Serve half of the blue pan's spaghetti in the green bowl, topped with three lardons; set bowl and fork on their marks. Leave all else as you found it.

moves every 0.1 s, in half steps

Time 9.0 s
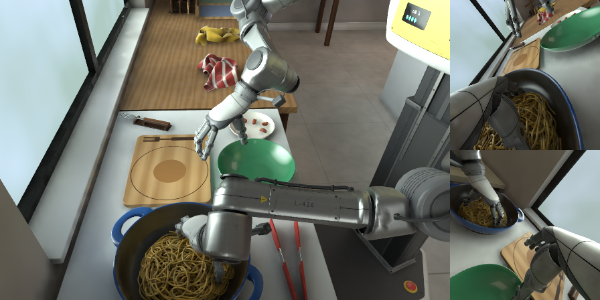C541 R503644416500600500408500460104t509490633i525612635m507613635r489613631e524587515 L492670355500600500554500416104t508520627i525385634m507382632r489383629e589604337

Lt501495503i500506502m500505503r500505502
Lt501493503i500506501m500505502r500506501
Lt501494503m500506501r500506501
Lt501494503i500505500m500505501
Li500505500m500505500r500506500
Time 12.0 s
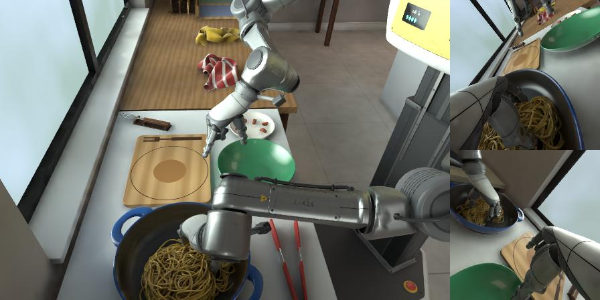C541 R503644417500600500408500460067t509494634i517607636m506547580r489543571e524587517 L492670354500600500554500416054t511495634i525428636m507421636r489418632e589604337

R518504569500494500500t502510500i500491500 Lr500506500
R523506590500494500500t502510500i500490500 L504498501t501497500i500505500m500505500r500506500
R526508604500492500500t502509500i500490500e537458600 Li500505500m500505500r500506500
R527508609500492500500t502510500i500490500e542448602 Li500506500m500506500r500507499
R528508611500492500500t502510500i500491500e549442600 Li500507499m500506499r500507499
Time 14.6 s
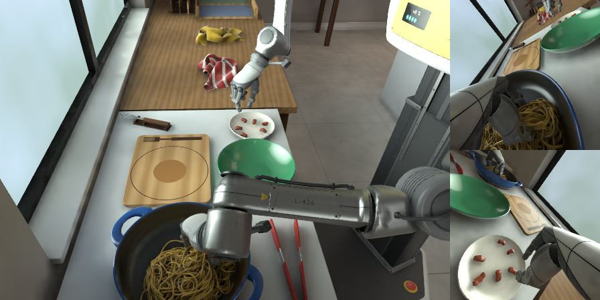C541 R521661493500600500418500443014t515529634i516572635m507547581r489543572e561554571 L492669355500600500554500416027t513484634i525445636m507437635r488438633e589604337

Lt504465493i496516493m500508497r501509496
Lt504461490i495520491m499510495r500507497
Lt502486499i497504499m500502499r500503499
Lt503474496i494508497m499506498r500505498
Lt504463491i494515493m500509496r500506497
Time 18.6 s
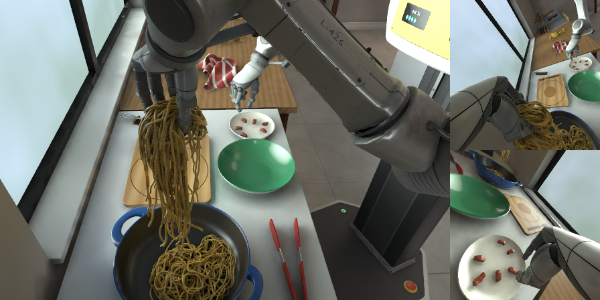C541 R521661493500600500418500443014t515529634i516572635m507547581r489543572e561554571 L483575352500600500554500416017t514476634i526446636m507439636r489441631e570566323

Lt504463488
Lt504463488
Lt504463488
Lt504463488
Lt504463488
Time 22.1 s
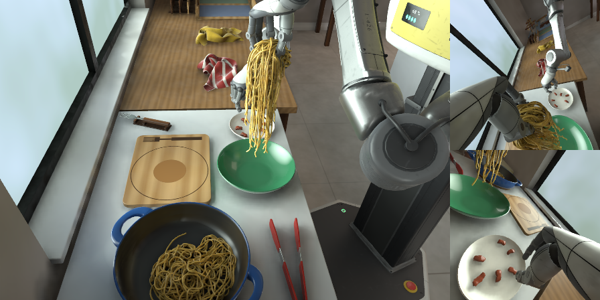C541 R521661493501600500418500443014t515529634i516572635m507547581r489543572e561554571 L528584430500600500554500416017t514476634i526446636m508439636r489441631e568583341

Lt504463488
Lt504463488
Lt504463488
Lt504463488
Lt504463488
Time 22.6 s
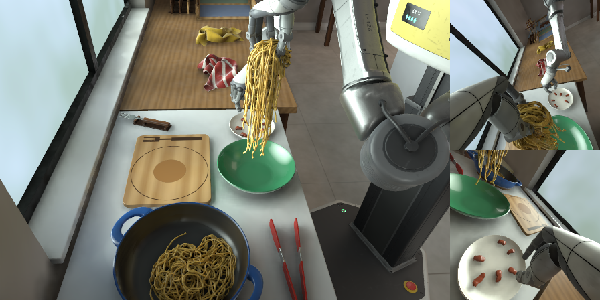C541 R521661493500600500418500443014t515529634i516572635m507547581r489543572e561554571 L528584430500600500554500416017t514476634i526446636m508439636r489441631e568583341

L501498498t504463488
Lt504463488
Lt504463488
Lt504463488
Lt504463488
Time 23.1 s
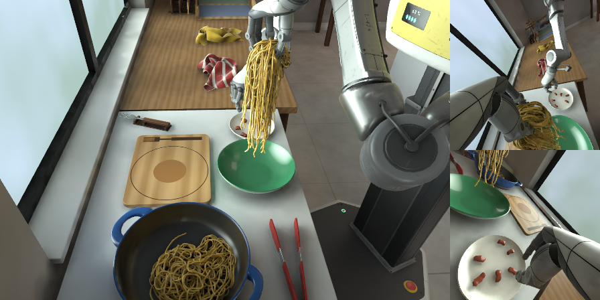C541 R521661493500600500418500443014t515529634i516572635m507547581r489543572e561554571 L528584430500600500554500416017t514476634i526446636m508439636r489441631e568583341

Lt504463488
Lt504463488
Lt504463488
Lt504463488
Lt504463488
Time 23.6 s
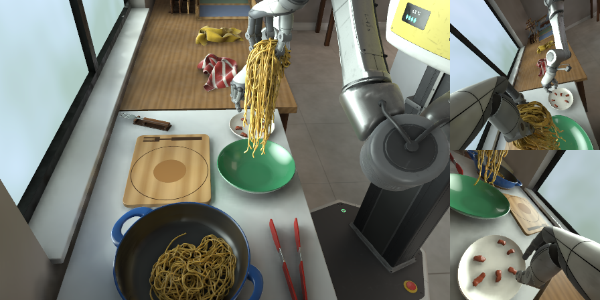C541 R521661493500600500418500443014t515529634i516572635m507547581r489543572e561554571 L528584430500600500554500416017t514476634i526446636m508439636r489441631e568583341

L504508500t504463488
L505526498t504463488
L503548497t504463488
L503566497t504463488
L504576500t504463488
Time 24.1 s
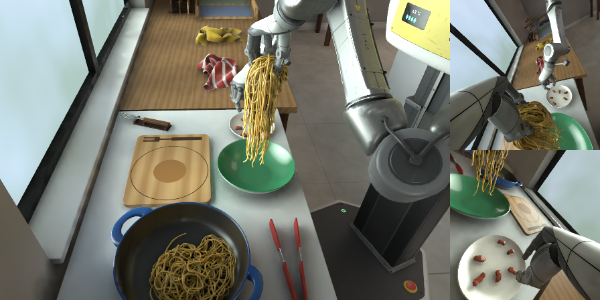C541 R521661493501600500418500443014t515529634i516572635m507547581r489543572e561554571 L528596430500600500554500416017t514475634i526446636m508439636r489441631e572588340

L504580500t504463488
L504580500t504463488
L503580497t504463488
L503580497t504463488
L505578498t504463488
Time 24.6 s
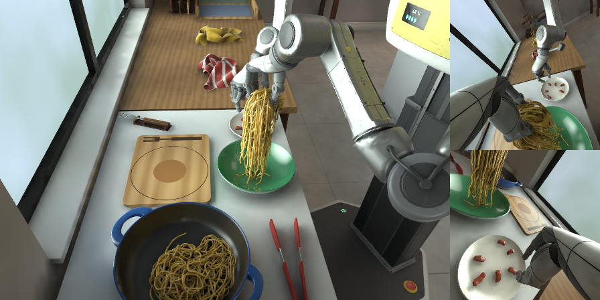C541 R521661493500600500418500443014t515529634i516572635m507547581r489543572e561554571 L528617430500600500554500416017t514475634i526446636m508439636r489441631e582599339

L504580500t504463488
L504580500t504463488
L504580500t504463488
L504578500t504463488
L503580499t504463488
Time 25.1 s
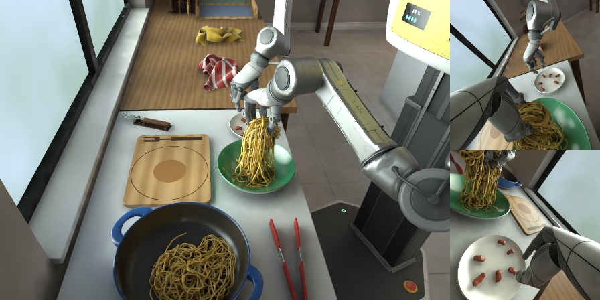C541 R521661493500600500418500443014t515529634i516572635m507547581r489543572e561554571 L528639430500600500554500416017t514475634i526446636m508439636r489441631e591607340

L503580499t504463488
L504578500t504463488
L503574497t504463488
L503562499t504463488
L503548499t504463488
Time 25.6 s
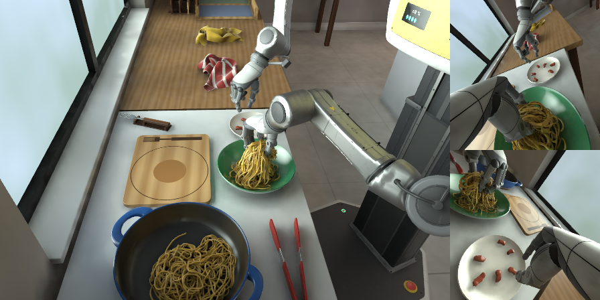C541 R521661493500600500418500443014t515529634i516572635m507547581r489543572e561554571 L528658430500600500554500416017t514475634i526446636m508439636r489441631e598613342

L503538499t504463488
L503536499t504463488
L503532499t504463488
L503530499t504463488
L503520499t504463488
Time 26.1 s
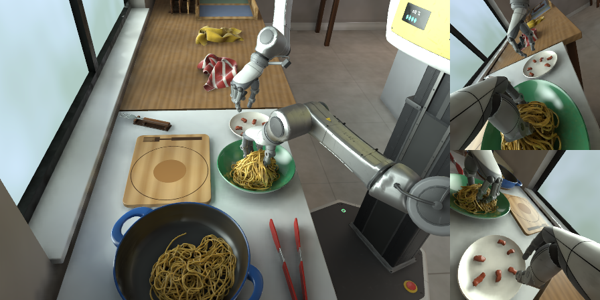C541 R521661493500600500418500443014t515529634i516572635m507547581r489543572e561554571 L529667430500600500554500416017t514475634i526446636m508439636r489441631e600615344

Lt504463488r500503499
L503502497t504463488
Lt504463488
Lt504463488
Lt504463488
L503500499t504465489i494517492m498509495r500501500
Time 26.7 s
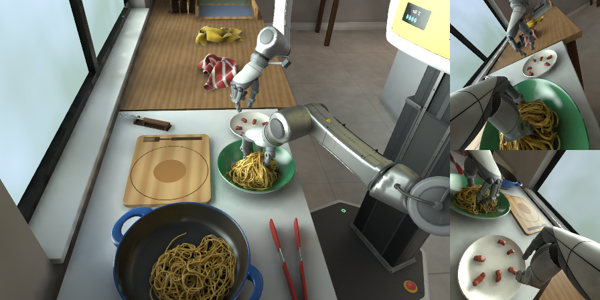C541 R521661493500600500418500443014t515529634i516572635m507547581r489543572e561554571 L528667430500600500554500416016t514475634i526446636m508439636r488441631e601616344

L503494499t501483497i499498500m499493500r500487503
L503488499t497512501i501468503m500470501r500469503
L503484499t496527500i499452500m500459500r500456500
L503476499t495532499i497457497m500464498r501465498
L503462499i497474496r500482498
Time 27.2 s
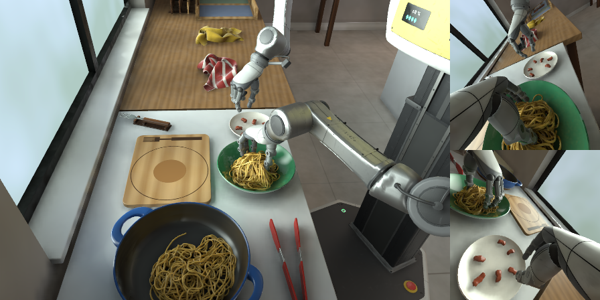C541 R521661493501600500418500443014t515529634i516572635m507547581r489543572e561554571 L529664430500600500554500416079t511497635i526402637m507400637r488400633e600615344

L501444498t499508499i498492498m500493499r500493499
L501430498m500499500
L503422499t500499500i500501500
L506420496502498501500t500499500e482484491
L511424483504498501500e496488483
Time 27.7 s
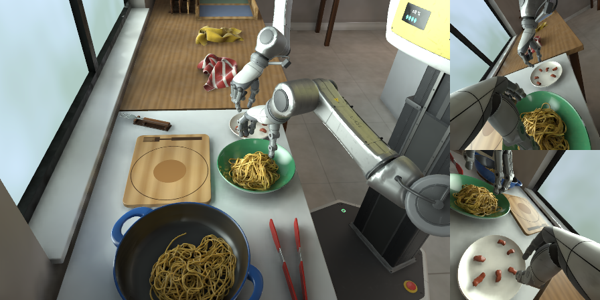C541 R521661493501600500418500443014t515529634i516572635m507547581r489543572e561554571 L529647429499600500555501416094t510504634i525394635m507393635r488393632e596611341

L525440458507494505500e526498461
L537458431512490509500
L548480409516488513500
L554496399518486515500
L557504396518486515500
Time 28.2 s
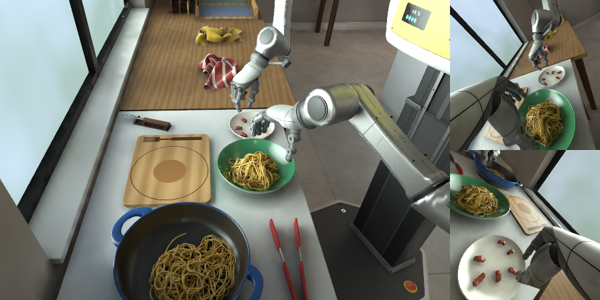C541 R521661492500600500418500443014t515529634i516572635m507547581r489543572e561554571 L537638412490599511561515422094t510504634i525394635m507393635r488393632e615613325

L557504396518486515500
L558506394518486515500
L557506398518486515500
L552506404518486515500
L545506417515488512500
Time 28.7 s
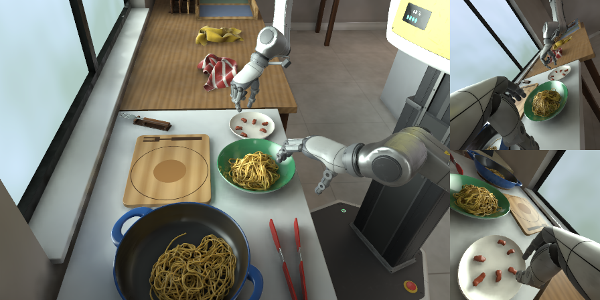C541 R521661493500600500418500443014t515529634i516572635m507547581r489543572e561554571 L550638387474593524566536434094t510504634i525394635m507394635r488393632e652607309

L535506436512490509500
R500498500 L522504459507494505500
L510502480503498503500
L505500493
hold
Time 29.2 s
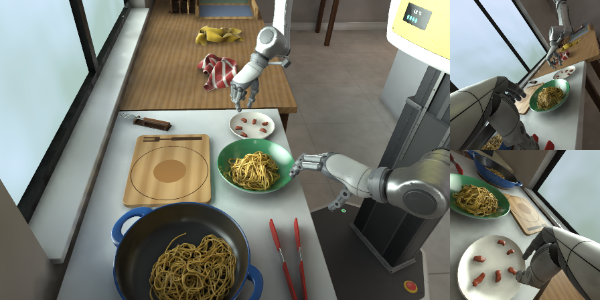C541 R521661493501600500418500443014t515529634i516572635m507547581r489543572e561554571 L555639377469591529567543440094t510504634i525394635m507394635r488393632e663601304

hold
L494500517496504499500t500498500i500503500m500502500r500502500
L480502535491510495500t501495500i500506500m500506500r500505500
L465504557487518491500t501492500i500509500m500509500r500508500
L455506573481526488500t502490500i500510500m500511500r500510500e372518515
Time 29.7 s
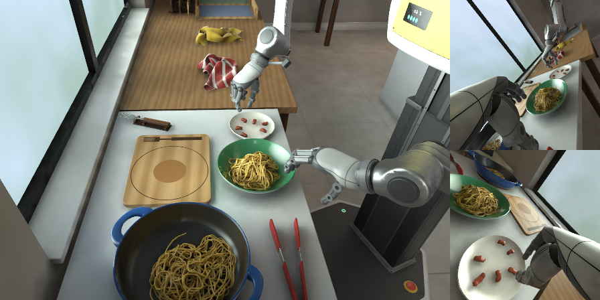C541 R521661493500600500418500443014t515529634i516572635m507547581r489543572e561554571 L551640384474593525565537433084t510499634i525400635m507399635r489398632e653604306

L447508587478530485500t502489500i500505500m500511500r500511500
L442508594478532485500t501496500i500505500m500505500r500504500
L444506596478532485500t501496500i500505500m500504500r500504500
L444506596477532487500t500498500i500502500m500501500r500503500
L446510591477530487500t500490500i500505500m500504500
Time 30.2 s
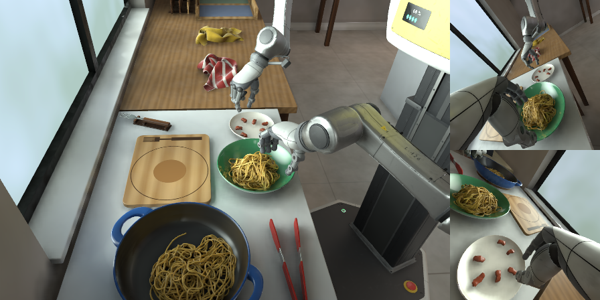C541 R521661493500600500418500443014t515529634i516572635m507547581r489543572e561554571 L537643407492599510546513412064t512490634i525409635m507409635r489408632e611604316

L450516584481528488500t500499500i500501500m500501500
L461528567487520491500t500495500i500504500m500502500
L475542548493512495500t500503500i500499500m500499500
L486552531
L490556520500502500500
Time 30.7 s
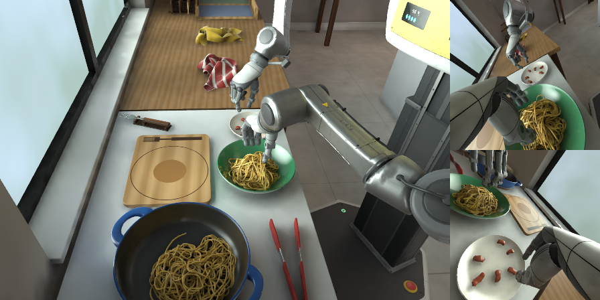C541 R521661493500600500418500443014t515529634i516572635m507547581r489543572e561554571 L528652423500600500531500405060t513486634i525411635m507410635r489410632e589601331

L495552509
L498542506
L499534502
L502528501
L503516497
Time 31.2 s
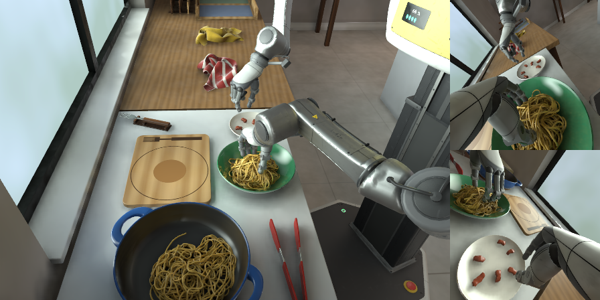C541 R521661493500600500418500443014t515529634i516572635m507547581r489543572e561554571 L526663425501600500531499405061t512487634i525410635m507410635r489410632e590604336

hold
hold
hold
L502500501t501497500i500504500m500504500r500503500
L502502501t501495500i500505500m500505500r500505500
Li500505500m500505500
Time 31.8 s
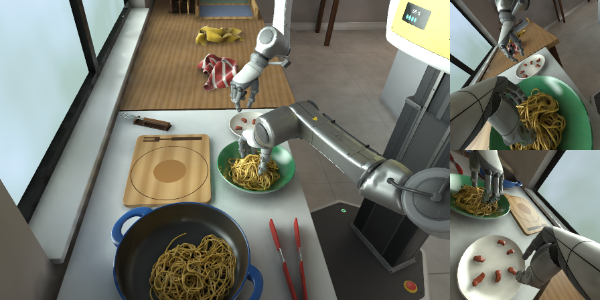C541 R521661493500600500418500443014t515529634i516572635m507547581r489543572e561554571 L526664425500600500531500405057t513486634i525413635m507413635r489412632e590604336

Lt501496500i500505500m500505500r500505500
Lt501496500i500505500m500505500r500505500
Li500505500m500505500r500505500
Lt501496500i500505500m500505500r500506500
Lt501496500i500505500m500506500r500506500
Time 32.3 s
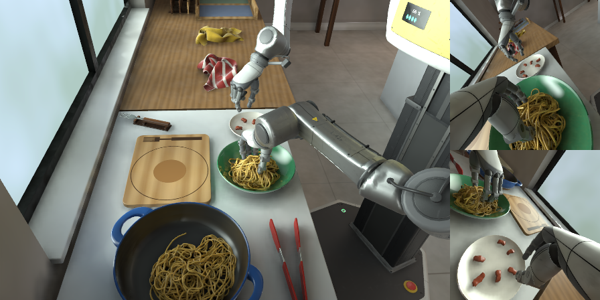C541 R521661493500600500418500443014t515529634i516572635m507547581r489543572e561554571 L527665425500600500531500405045t513481634i525420635m507420636r489420632e590604336

Lt501496500i500505500m500506500r500506500
Lt501496500i500505500m500506500r500506500
Lt501496500i500505500m500506500r500506500
Lt501495500i500506500m500506500r500506500
Lt501495500i500506500m500506500r500506500
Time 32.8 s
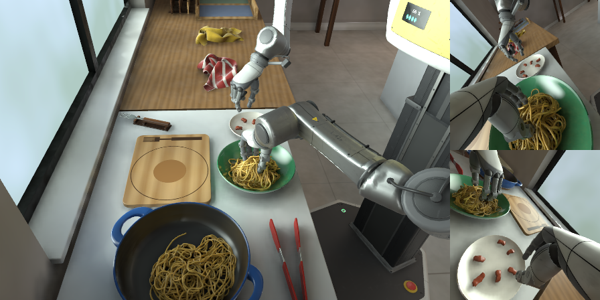C541 R521661493500600500418500443014t515529634i516572635m507547581r489543572e561554571 L527664425500600500531500405034t514477634i525426636m507428636r489429632e590604336

Lt501495500i500506500m500507500r500506500
Lt501494500i500507500m500507499r500506500
Lt501493500i500507500m500508499r500506499
Lt501497499i500508499m500508498r500506499
Li500509499m500507499r500506500
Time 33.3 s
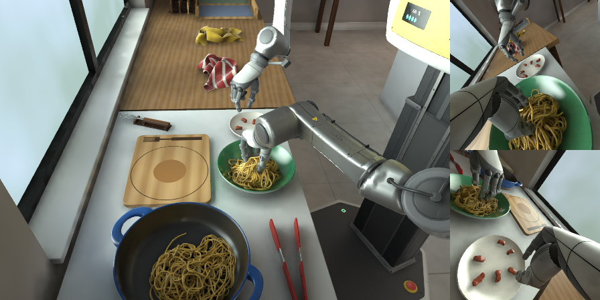C541 R521661493500600500418500443014t515529634i516572635m507547581r489543572e561554571 L526664425500600500531500405025t514475635i525433636m507434637r489438631e590604336

Li500509499m500508499r500505500
Li499508499r500505500
Lt501496500i499508499m499508499r500506500
Li499508499m499508499r500506500
Li499508499m500506499
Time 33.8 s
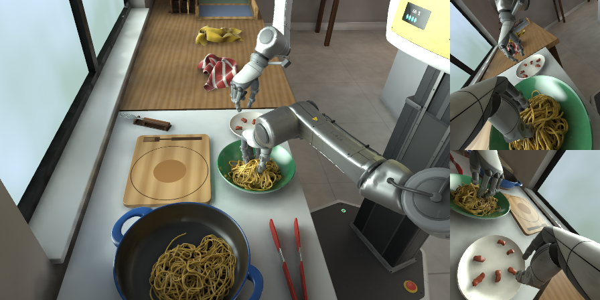C541 R521661493500600500418500443014t515529634i516572635m507547581r489543572e561554571 L526664425500600500531500405023t514480635i526441637m507441637r489445632e590604336

Lt501491499i499505498m500504498r500503499
Lt503478496i498510496m500508496
R503498499 Lt504466491i496515493m499511494
Lt505459487i496518491m499513493
Lt505461487i496516492m498513494
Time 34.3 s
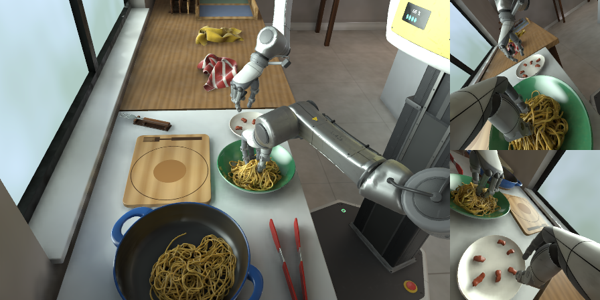C541 R521661493500600500418500443014t515529634i516572635m507547581r489543572e561554571 L527664425500600500531500405012t514475634i523449635m507444636r489448631e590604336

Lt504463488
Lt504465488i497517492
Lt504465488i495518492m501512494
Lt504465488m501513494
L503492499t504464487m500514494
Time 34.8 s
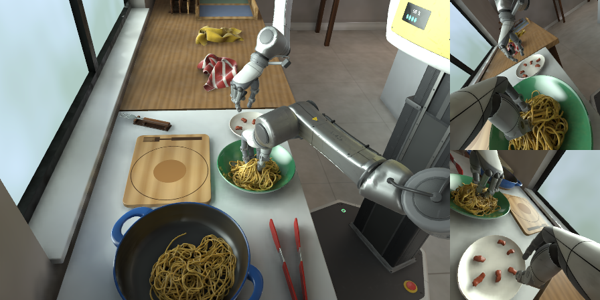C541 R521661493500600500418500443014t515529634i516572635m507547581r489543572e561554571 L526664425500600500531500405009t515471634i525449635m507445636r489448631e590604336

L503478499t504463487
L503466499t504463487
L502456501t504464487
L504450501t504464487
L505444504t504464487
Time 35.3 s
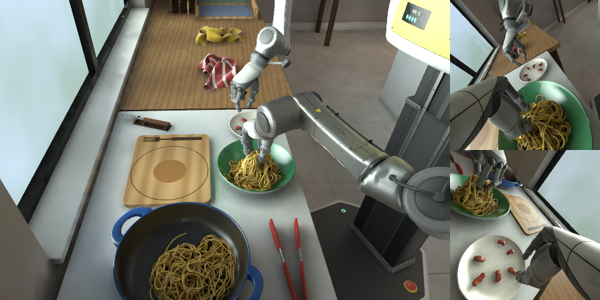C541 R521661493501600500418500443014t515529634i516572635m507547581r489543572e561554571 L527656425500600500531500405007t515470634i525448635m502447636r489450630e589602334

L506434507t504464487
L508422512t504464487
L510414513t504464487
L510410513t504464487
L508408512500500500500t504464487
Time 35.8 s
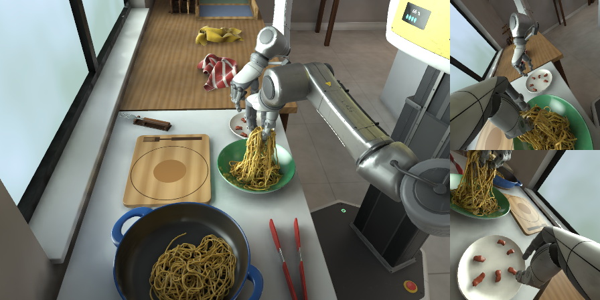C541 R521661493501600500418500443014t515529634i516572635m507547581r489543572e561554571 L528636427500600500531500405007t515470635i525448635m502447637r489450630e583595332

L507404509t504464487
L506400507t504464487
L506394502t504464486e464456499
L504392501t504464486
L504392501t504464486
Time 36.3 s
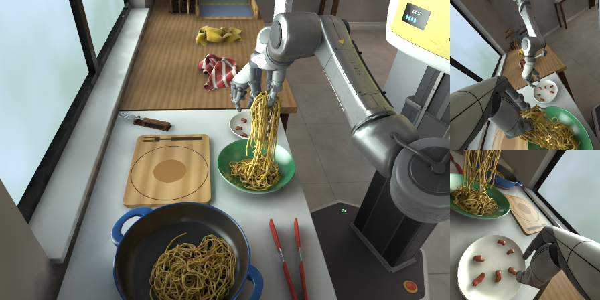C541 R521661493501600500418500443014t515529634i516572635m507547581r489543572e561554571 L529611429500600500531500405007t515470635i525448635m502447637r489450630e575585331

L503390499t504464486
L503390499t504464486
L503396499t504464486
L504404500t504464486
L503420499t504464486
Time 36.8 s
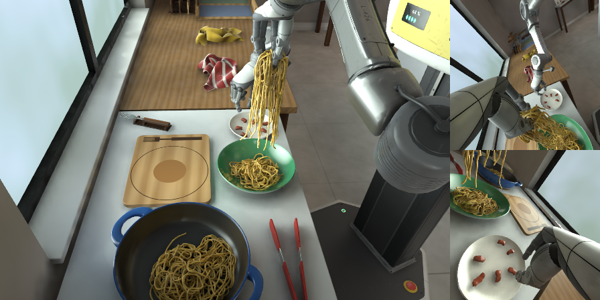C541 R521661493500600500418500443014t515529634i516572635m507547581r489543572e561554571 L529584429500600500531500405007t515470635i525448635m502447637r489450630e566568330

L503442499t504464486
L503486499t504464486
L503548499t504464486
L503554499t504464486
L503484499t504464486
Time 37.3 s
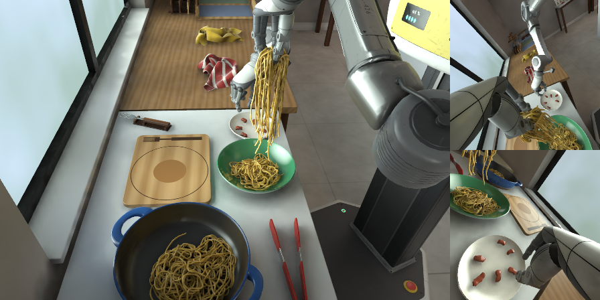C541 R521661493501600500418500443014t515529634i516572635m507547581r489543572e561554571 L529584429500600500531500405007t515470635i525448635m502447637r489450630e566568330

L503454499t504464486
L504514500t504464486
L504544500t504464486
L503484497t504464486e496496505
L503432497t504464486
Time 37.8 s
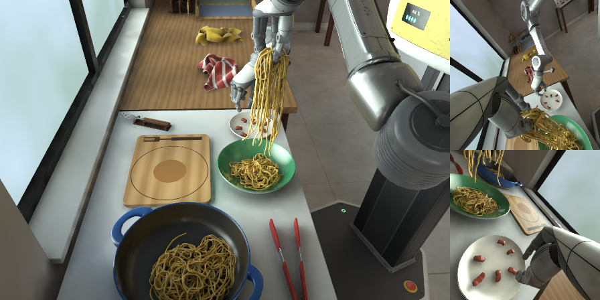C541 R521661493501600500418500443014t515529634i516572635m507547581r489543572e561554571 L529582429500600500531500405006t515470635i525448635m502447637r489450630e565567331

L504446500t504464486
Lt504464486
Lt504464486
L503498499t504464486
Lt504464486
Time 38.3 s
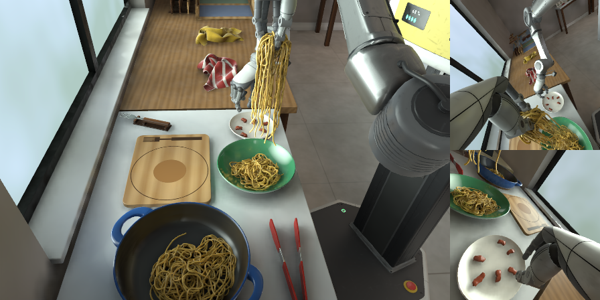C541 R521661493500600500418500443014t515529634i516572635m507547581r489543572e561554571 L529576429500600500531500405006t515470635i525448635m502447637r489450630e563563331

Lt504464486
Lt504464486
Lt504464486
Lt504464486
Lt504464486
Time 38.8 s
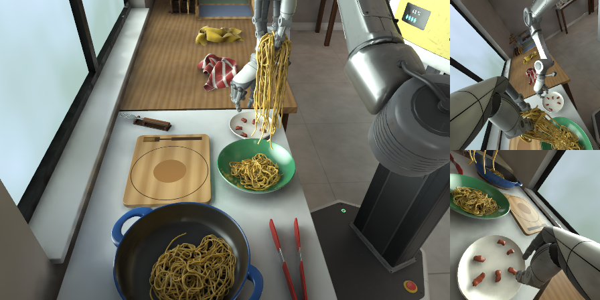C541 R521661493500600500418500443014t515529634i516572635m507547581r489543572e561554571 L529575429500600500531500405006t515470635i525448635m502447637r489450630e563563331

Lt504464486
Lt504464486
Lt504464486
Lt504464486
Lt504464486
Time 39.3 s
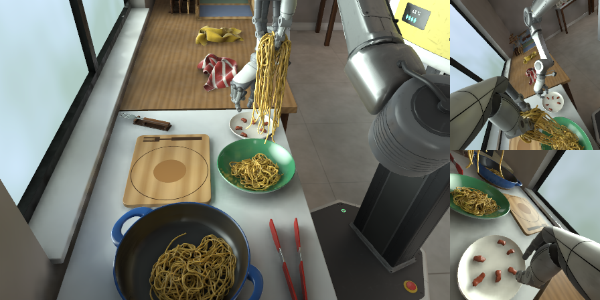C541 R521661493500600500418500443014t515529634i516572635m507547581r489543572e561554571 L529575429500600500531500405006t515470635i525448635m502447637r489450630e563563331

Lt504464486
Lt504464486
Lt504464486
Lt504464486
Lt504464486
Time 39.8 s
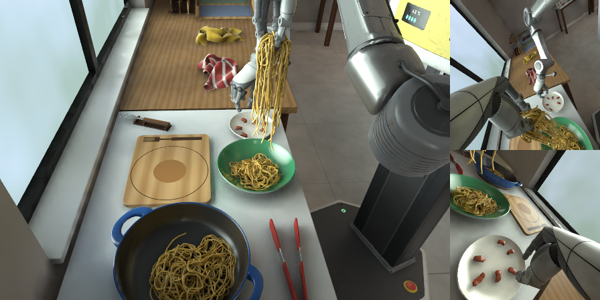C541 R521661493500600500418500443014t515529634i516572635m507547581r489543572e561554571 L529575429500600500531500405006t515470635i525448635m502447637r489450630e563563331

Lt504464486
Lt504464486
Lt504464486
Lt504464486
Lt504464486
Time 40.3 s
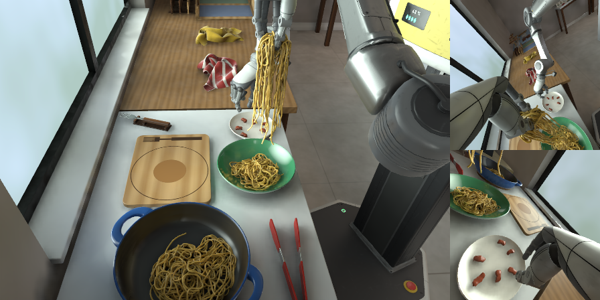C541 R521661493500600500418500443014t515529634i516572635m507547581r489543572e561554571 L529575429500600500531500405006t515470635i525448635m502447637r489450630e563563331

Lt504464486
Lt504464486
Lt504464486
Lt504464486
Lt504464486
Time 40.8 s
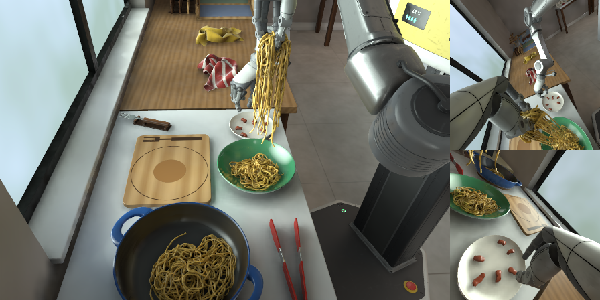C541 R521661493500600500418500443014t515529634i516572635m507547581r489543572e561554571 L529575429500600500531500405006t515470635i525448635m502447637r489450630e563563331

Lt504464486
Lt504464486
Lt504464486
Lt504464486
Lt504464486
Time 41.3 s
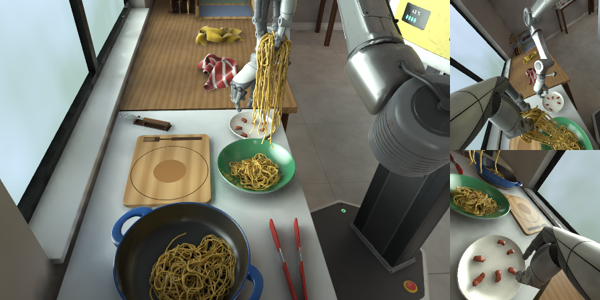C541 R521661493500600500418500443014t515529634i516572635m507547581r489543572e561554571 L529575429500600500531500405006t515470635i525448635m502447637r489450630e563563331

Lt504464487
Lt504464487
Lt504464486
Lt504464486
Lt504464486
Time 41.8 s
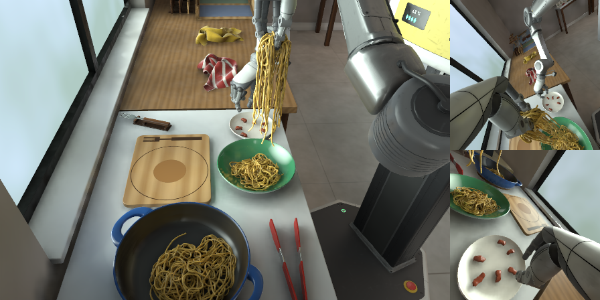C541 R521661493500600500418500443014t515529634i516572635m507547581r489543572e561554571 L529575429500600500531500405006t515470635i525448635m502447637r489450630e563563331

Lt504464486
Lt504464486
Lt504464486
Lt504464486
Lt504464486
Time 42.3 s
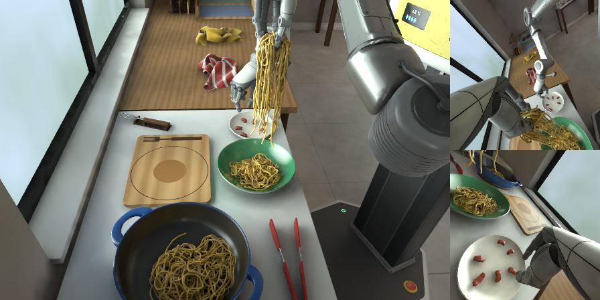C541 R521661493500600500418500443014t515529634i516572635m507547581r489543572e561554571 L529575429500600500531500405006t515470635i525448635m502447637r489450630e563563331

Lt504464486
Lt504464486
Lt504464486
Lt504464486
Lt504464486
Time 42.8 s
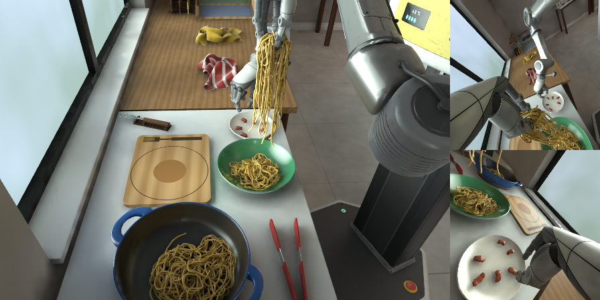C541 R521661493500600500418500443014t515529634i516572635m507547581r489543572e561554571 L529575429500600500531500405006t515470635i525448635m502447637r489450630e563563331

Lt504464486
Lt504464486
Lt504464486
Lt504464486
Lt504464486
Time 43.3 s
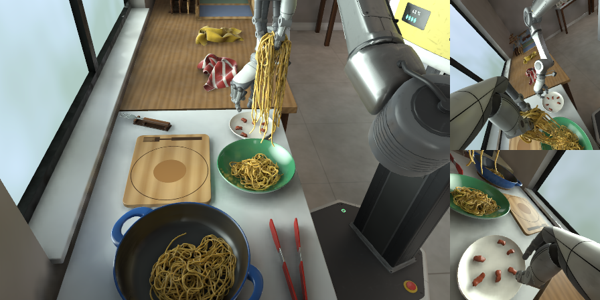C541 R521661493500600500418500443014t515529634i516572635m507547581r489543572e561554571 L529575429500600500531500405006t515470635i525448635m502447637r489450630e563563331

Lt504464486
Lt504464486
Lt504464486
Lt504464486
Lt504464486
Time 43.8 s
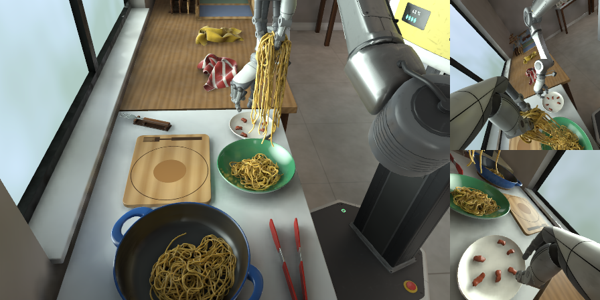C541 R521661493500600500418500443014t515529634i516572635m507547581r489543572e561554571 L529575429500600500531500405006t515470635i525448635m502447637r489450630e563563331

Lt504464486
Lt504464486
Lt504464486
Lt504464486
Lt504464486
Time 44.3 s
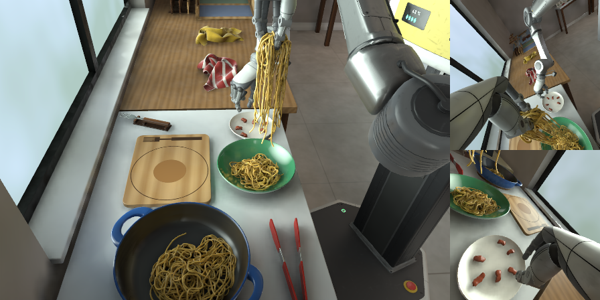C541 R521661493500600500418500443014t515529634i516572635m507547581r489543572e561554571 L529575429500600500531500405006t515470635i525448635m502447637r489450630e563563331

Lt504464486
Lt504464486
Lt504464486
Lt504464486
Lt504464486
